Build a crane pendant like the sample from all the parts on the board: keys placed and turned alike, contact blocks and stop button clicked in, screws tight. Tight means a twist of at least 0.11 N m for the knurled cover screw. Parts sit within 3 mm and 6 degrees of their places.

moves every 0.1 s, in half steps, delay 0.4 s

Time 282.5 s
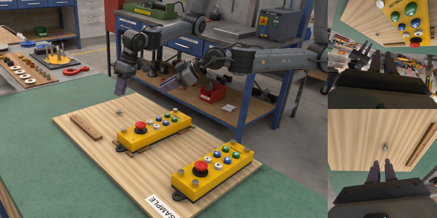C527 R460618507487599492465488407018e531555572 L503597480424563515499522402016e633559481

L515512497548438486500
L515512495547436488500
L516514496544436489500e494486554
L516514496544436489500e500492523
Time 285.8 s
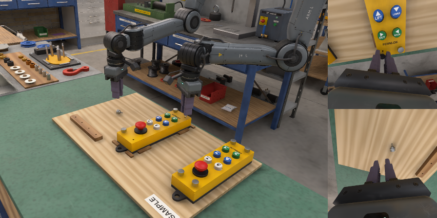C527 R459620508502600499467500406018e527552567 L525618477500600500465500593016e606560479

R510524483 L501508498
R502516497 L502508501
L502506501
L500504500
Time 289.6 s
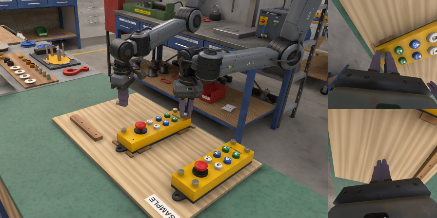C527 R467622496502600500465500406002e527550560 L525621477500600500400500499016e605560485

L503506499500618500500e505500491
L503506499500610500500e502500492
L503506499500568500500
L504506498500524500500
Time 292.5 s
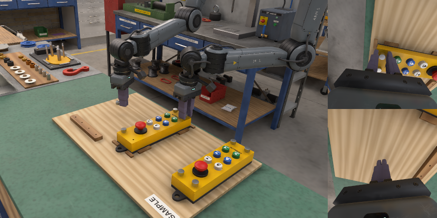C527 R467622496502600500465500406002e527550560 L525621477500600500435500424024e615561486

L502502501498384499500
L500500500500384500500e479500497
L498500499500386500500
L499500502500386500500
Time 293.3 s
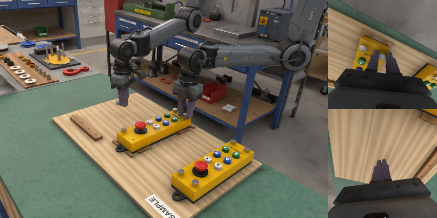C527 R467622496502600500465500406002e527550560 L525621477500600500589500454024e610561484

L500500500498384499500e499500495
L501500498498386499500e500500496
L498500499500386500500e500500500
L500500500502384501500e502500501
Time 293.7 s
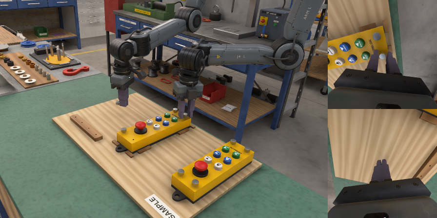C527 R467622496502600500465500406002e527550560 L525621477500600500592500540024e605560485

L500500500500384500500e500500500
L500500500500410500476
L500500500500458500500
hold
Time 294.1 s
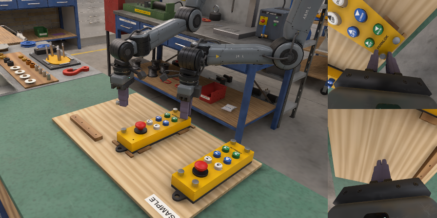C527 R467622496502600500465500406002e527550560 L525621477500600500526500597024e605560484

hold
hold
hold
L501500498500526500500
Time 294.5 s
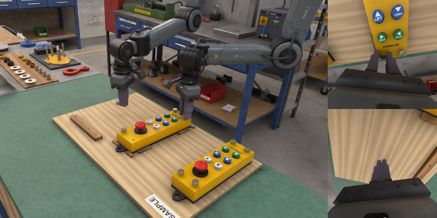C527 R467622496502600500465500406002e527550560 L525621477500600500464500593017e604560484

L501500498500574500500
L501500498500606500500
L500500500500616500500
L500500500500618500500
L500500500500616500500
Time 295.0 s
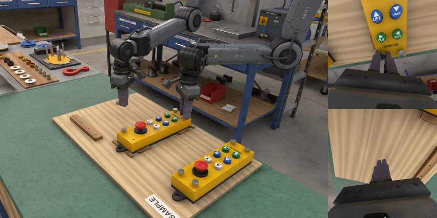C527 R467622496502600500465500406002e527550560 L525621477500600500472500596016e604560484

L500500500500616500500
L500500500500618500500
L500500500500616500500
L500500500500614500500
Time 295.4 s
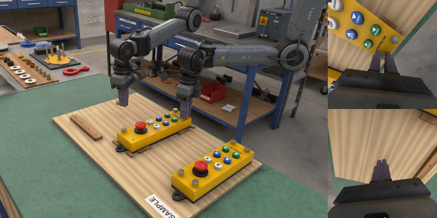C527 R467622496502600499465500406002e527550560 L525621477500600500563500578016e611560484

L499500497500616500500
L499500497500616500500
L498500499500614500500
L498500499500614500500
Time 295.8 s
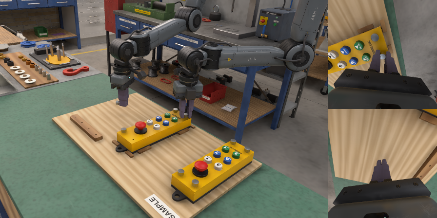C527 R467622496502600499465500406002e527550560 L525621477500600500599500511016e614561484

L498500499500616500500
L498500499500616500500
L498500499500614500500
L498500499500614500500
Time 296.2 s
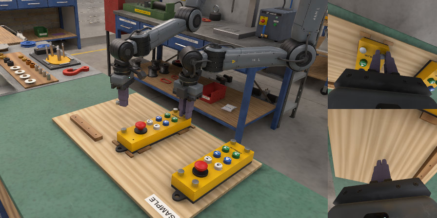C527 R467622496502600500465500406002e527550560 L525621477500600500570500429016e615561485

L498500499500616500500
L498500499500616500500
L498500499500614500500
L500500500500614500500e469498493
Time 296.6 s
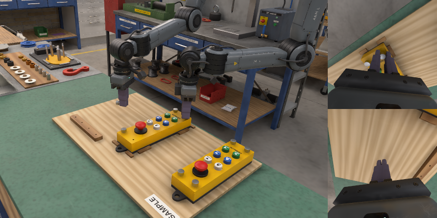C527 R467622496502600500465500406002e527550560 L525621477500600500488500401016e614561486

L500500500500616500500
L498500499498616499500
L498500499498616499500e486500496
L498500499500616500500e497500501
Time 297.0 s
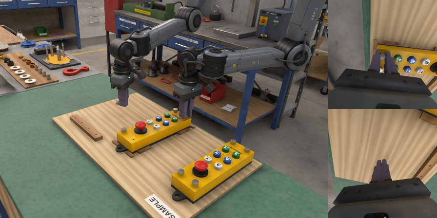C527 R467622496502600500465500406002e527550560 L525621477500600500415500447016e610560486

L500500500500614500500e500500500
L500500500500614500500e500500500
L500500500500616500500e500500500
L500500500500616500500e500500500
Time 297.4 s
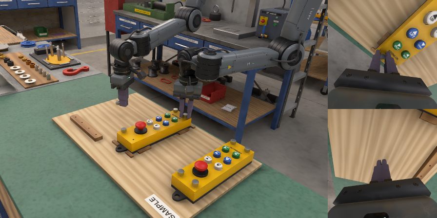C527 R467622496502600499465500406002e527550560 L525621477500600500406500534016e605560484

L500500500500590500500e502500501
L500500500500542500500
hold
hold
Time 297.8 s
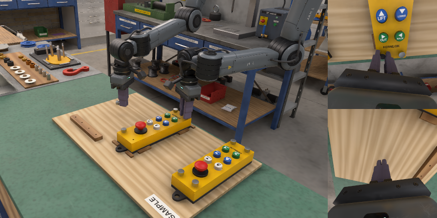C527 R467622496502600500465500406002e527550560 L525621477500600500467500594016e604560484

L500500500500500500510
L500500500500500500508
hold
hold
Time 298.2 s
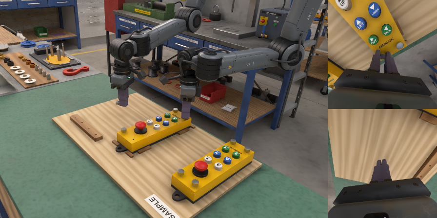C527 R467622496502600500465500406002e527550560 L525621477500600500507500600016e605560484

L500500500500492500500
L500500500500450500500
L500500500500406500500
L500500500500388500500
L500500500500384500500
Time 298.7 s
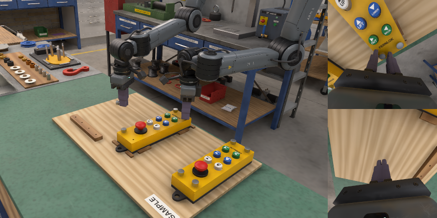C527 R467622496502600500465500406002e527550560 L525621477500600500507500600024e605560484

L500500500500384500500
L500500500500386500500
L500500500499386502500
L500500500497386501500
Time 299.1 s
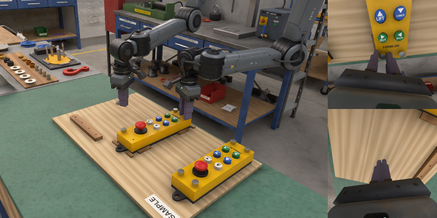C527 R467622496502600500465500406002e527550560 L525621477500600500450500586024e608560485

L500500500500386500500
L500500500500384500500
L500500500500384500500
L501500498500386500500
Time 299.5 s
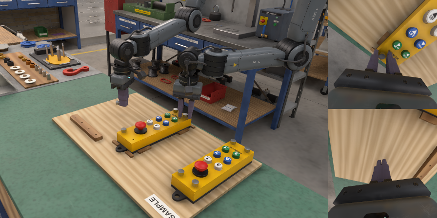C527 R467622496502600500465500406002e527550560 L525621477500600500401500514024e613561486

L500500500500386500500
L500498500500384500500
L498498499498384499500
L498500499498386499500
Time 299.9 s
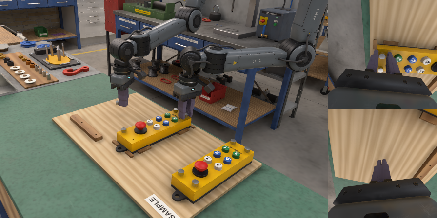C527 R467622496502600499465500406002e527550560 L525621477500600500435500424024e615561486

L500500500500386500500
L502500501500384500500
L500500500500384500500e477498496
L498500499499384502500
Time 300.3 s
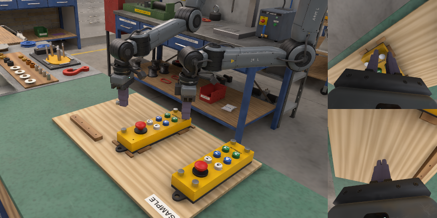C527 R467622496502600500465500406002e527550560 L525621477500600500508500400024e614561485

L499500502500386500500
L500500500500386500500
L500500500498384499500
L500500500500384500500e480498498
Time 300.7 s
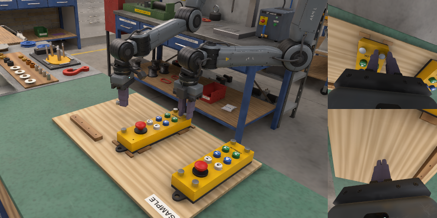C527 R467622496502600500465500406002e527550560 L525621477500600500583500444024e611561484

L500500500500386500500e495498501
L500500500501386498500e498498499
L499500497500384500500e501500498
L500500500500384500500e501502498
